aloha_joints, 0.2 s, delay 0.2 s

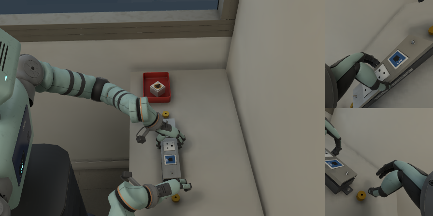R joints 64 56 -65 123 32 -70 111, 532 -73 83, 33 33 -88, 92 12 39, 40, tips 12 13 104, 17 65 105, 4 65 105. L joints 48 32 -33 112 63 -118 91, 527 117 45, -1 -2 -100, -100 1 1, 55, tips 13 -5 104, 18 -73 105, 3 -73 105. Torso joints 204. Base. Camera 445 -576 1011, 6 67 -74, 100 -8 1
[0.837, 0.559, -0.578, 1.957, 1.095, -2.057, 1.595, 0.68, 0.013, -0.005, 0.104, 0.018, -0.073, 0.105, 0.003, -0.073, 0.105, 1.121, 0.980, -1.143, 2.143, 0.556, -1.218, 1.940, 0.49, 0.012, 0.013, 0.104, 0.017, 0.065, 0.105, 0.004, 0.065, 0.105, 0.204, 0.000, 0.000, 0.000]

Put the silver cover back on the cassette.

[0.848, 0.577, -0.547, 1.985, 1.148, -2.090, 1.602, 0.82, 0.013, 0.003, 0.104, 0.018, -0.080, 0.105, 0.003, -0.080, 0.105, 1.215, 0.953, -1.195, 2.088, 0.755, -1.265, 1.835, 0.50, 0.013, 0.013, 0.104, 0.017, 0.066, 0.105, 0.004, 0.066, 0.105, 0.204, 0.000, 0.000, 0.000]
